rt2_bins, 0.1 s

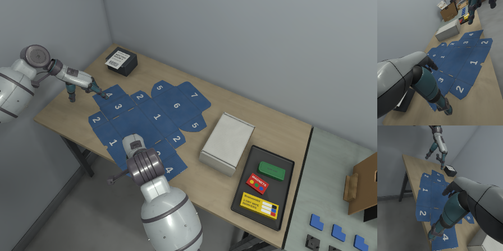R 577 58 149, 7 7 -100, 70 71 10, 86, tips 22 -14 152, 22 129 153, 8 55 93. L 731 395 123, 6 -9 -99, -52 85 -10, 85, tips 21 14 152, 22 -129 153, 8 -55 93. Base. Camera 284 -232 987, 52 18 -84, 45 -89 8

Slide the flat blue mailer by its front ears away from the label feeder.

0 129 128 126 129 128 130 74 128 129 128 128 124 129 128 128 128 128 128 127 128 128 124 75 128 127 128 127 132 129 128 128 128 128 128 128
